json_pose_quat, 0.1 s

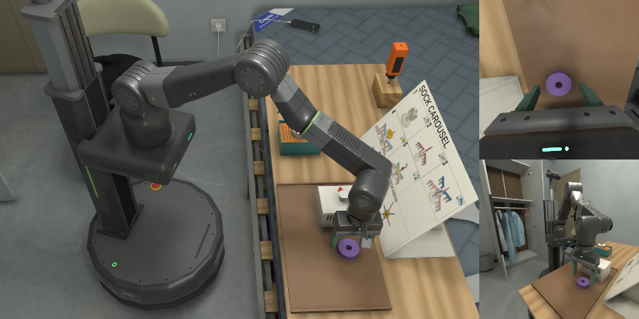R 723 -203 378, 0 0 -100, -95 -32 0, 78. Base. Camera 625 -898 1448, -19 63 -76, 96 29 0
{"arm": {"position": [0.723, -0.203, 0.378], "rotation": [0.000, 0.811, -0.584, -0.001], "gripper": 0.078}, "base": [0.000, 0.000, 0.000]}

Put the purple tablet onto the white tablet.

{"arm": {"position": [0.724, -0.201, 0.364]}}
